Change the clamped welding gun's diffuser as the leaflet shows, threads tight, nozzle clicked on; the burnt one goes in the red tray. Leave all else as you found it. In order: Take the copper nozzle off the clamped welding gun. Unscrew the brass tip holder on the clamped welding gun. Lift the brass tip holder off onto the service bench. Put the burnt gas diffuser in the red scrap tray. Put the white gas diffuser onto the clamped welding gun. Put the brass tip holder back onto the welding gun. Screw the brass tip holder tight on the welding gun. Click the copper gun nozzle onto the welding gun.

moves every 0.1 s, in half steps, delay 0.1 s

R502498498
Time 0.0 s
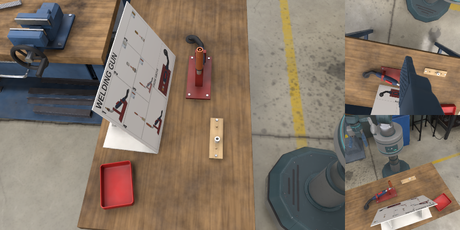C560 R580634415500600500479500402090e650537358

B501505500
B505518500
B508533500
B511542500
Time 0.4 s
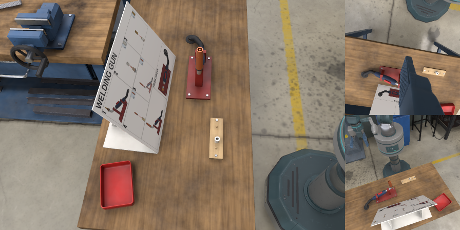C560 R580634414500600500479500402090e648537355

B511542500
B508532500
B504516500
hold
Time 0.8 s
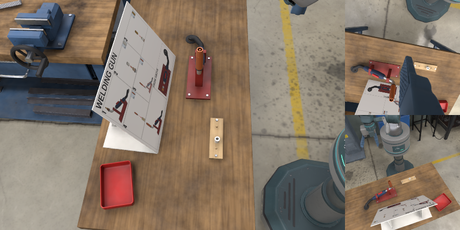C560 R571634396501600501479501402090e641537340

hold
hold
hold
hold
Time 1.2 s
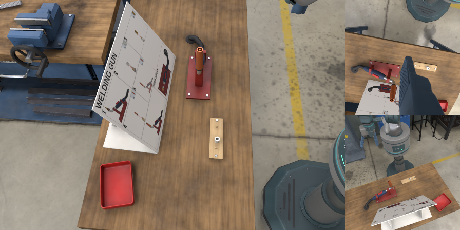C560 R571634397500600500479500402090e641537339

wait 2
R502500498
R502510498e498514502
R502526498e498530502
R502540496e498542502
